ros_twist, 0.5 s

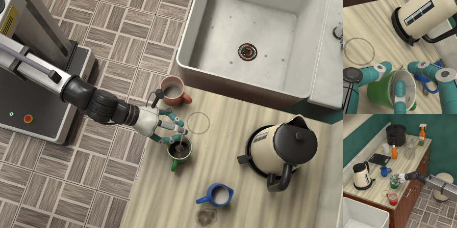R 190 882 127, -6 86 -50, 92 25 31, 28, tips 0 -22 147, 19 11 146, -19 11 146. Camera 378 922 1074, -24 -8 -97, -28 96 -1

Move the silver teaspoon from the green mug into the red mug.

twist: {linear: {x: -0.001, y: 0.012, z: -0.004}, angular: {x: -0.01, y: -0.13, z: 0.08}}
gripper: {position: 0.029}
thumb: {thumb_x: 0.000, thumb_y: 0.000, thumb_z: 0.000}
index: {index_x: 0.000, index_y: 0.000, index_z: 0.000}
middle: {middle_x: 0.000, middle_y: 0.000, middle_z: 0.000}
